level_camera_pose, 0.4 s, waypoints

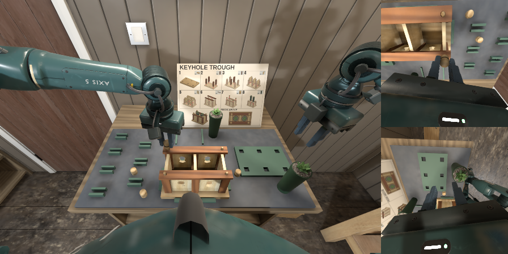R 326 326 288, 0 100 0, 26 0 -97, 37. L -75 381 311, 1 100 0, -97 1 25, 21. Base. Head 0 45. Camera 556, 0 71 71, 100 0 0
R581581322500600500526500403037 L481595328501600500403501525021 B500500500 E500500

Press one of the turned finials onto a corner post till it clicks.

L481598328501600500403501525000
